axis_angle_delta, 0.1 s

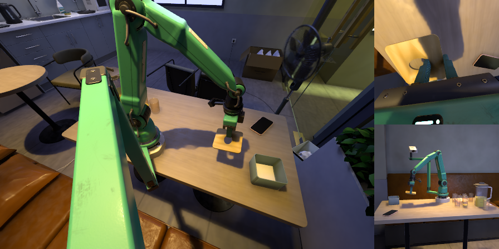R 343 -180 860, 13 -7 -99, 71 70 5, 30. Camera 13 -447 1307, 29 63 -73, 91 -42 0

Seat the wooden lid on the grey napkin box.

position: 4.6 -6.8 1.2; rotation: -0.63 -0.50 0.60 4.2; gripper: 0.1
